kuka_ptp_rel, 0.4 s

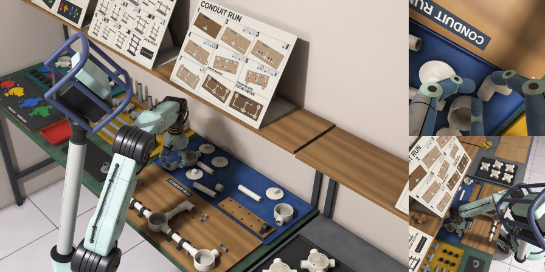R joints -50 15 85 -11 72 -60, 365 368 52, -1 0 -100, -38 92 0, 31, tips 0 -11 140, 26 15 146, -26 15 147. Torso joints 17. Base. Camera -88 -1115 1294, 29 76 -58, 93 -36 0

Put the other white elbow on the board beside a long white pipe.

GRIP(43.9)
SET_thumb({thumb_x 0.0, thumb_y -14.3, thumb_z 7.6})
